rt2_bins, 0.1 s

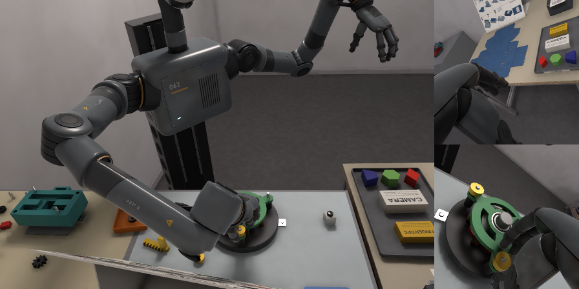R 536 -137 77, 2 1 -100, -54 84 0, 36, tips 16 20 123, 26 73 125, 6 73 125, -13 40 66. L 371 504 281, 0 0 -100, -100 0 0, 96, tips 17 13 122, 29 -106 123, 6 -107 125, -18 -107 121. Base. Camera 935 -372 663, -72 37 -58, 53 84 -12

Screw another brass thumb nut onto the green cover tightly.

0 128 128 128 128 128 127 175 128 131 128 128 125 128 128 124 128 128 128 128 128 128 128 128 128 128 0 128 128 128 128 128 128 128 128 128 128 128 128 128 128 128
